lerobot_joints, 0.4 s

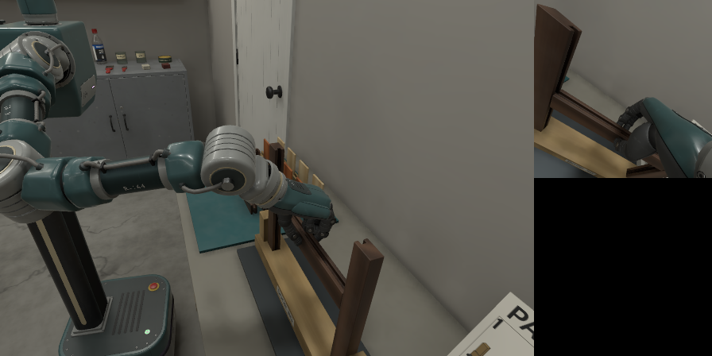R joints 31 69 -14 72 83 -58 -23, 579 -538 203, 15 3 -99, 98 13 15, 15, tips 14 31 124, 24 61 126, 6 61 125, -10 43 56, -22 42 51. Torso joints 747. Base. Camera 425 -944 571, 17 85 -51, 98 -19 1
{"j1.pos": 31.4, "j2.pos": 68.8, "j3.pos": -14.2, "j4.pos": 71.6, "j5.pos": 83.2, "j6.pos": -58.4, "j7.pos": -22.9, "grip.pos": 16, "thumb_x.pos": 14.2, "thumb_y.pos": 31.1, "thumb_z.pos": 123.9, "index_x.pos": 23.5, "index_y.pos": 60.8, "index_z.pos": 125.7, "middle_x.pos": 5.9, "middle_y.pos": 61.5, "middle_z.pos": 125.0, "ring_x.pos": -10.1, "ring_y.pos": 43.1, "ring_z.pos": 55.7, "little_x.pos": -21.8, "little_y.pos": 41.7, "little_z.pos": 51.2, "t1.pos": 746.8, "forward.pos": 0.0, "left.pos": 0.0, "turn_left.pos": 0.0}

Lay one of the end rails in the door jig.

{"j1.pos": 24.4, "j2.pos": 63.4, "j3.pos": -13.5, "j4.pos": 66.8, "j5.pos": 83.6, "j6.pos": -50.1, "j7.pos": -29.5, "grip.pos": 0, "thumb_x.pos": 15.8, "thumb_y.pos": 49.0, "thumb_z.pos": 117.9, "index_x.pos": 22.0, "index_y.pos": 51.0, "index_z.pos": 122.6, "middle_x.pos": 5.6, "middle_y.pos": 53.7, "middle_z.pos": 121.9, "ring_x.pos": -10.2, "ring_y.pos": 43.4, "ring_z.pos": 55.5, "little_x.pos": -21.2, "little_y.pos": 40.8, "little_z.pos": 51.9, "t1.pos": 746.8, "forward.pos": 0.0, "left.pos": -0.1, "turn_left.pos": 0.0}
